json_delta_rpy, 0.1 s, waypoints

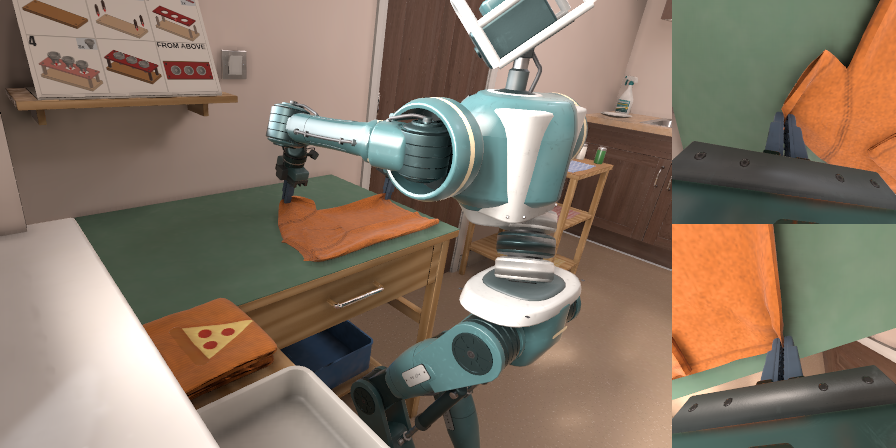R 527 -222 33, 17 0 -99, 99 -3 17, 3. L 624 123 52, 25 0 -97, -97 4 -25, 4. Base. Camera -424 836 516, 69 -61 -39, -64 -77 7

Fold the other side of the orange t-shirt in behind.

{"right": {"position": {"x": -2.4, "y": -0.1, "z": 6.1}, "rotation": {"roll": -0.3, "pitch": -1.5, "yaw": 0.0}, "grip": 0.05}, "left": {"position": {"x": -6.3, "y": -0.2, "z": 17.7}, "rotation": {"roll": 0.0, "pitch": -0.6, "yaw": 0.0}, "grip": 0.06}, "base": {"forward": 0.1, "left": 0.0, "turn_left": 0.0}}
